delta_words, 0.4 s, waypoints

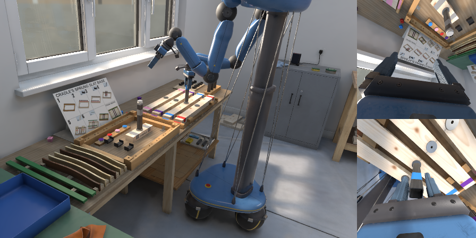R 113 615 1957, 0 100 0, -37 0 93, 44. L -132 389 1631, -58 82 3, -5 0 -100, 94. Base. Camera 790, 3 41 91, 100 -7 0

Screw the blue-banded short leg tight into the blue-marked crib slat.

R left 1 ccw 52 L right 0 B500500500
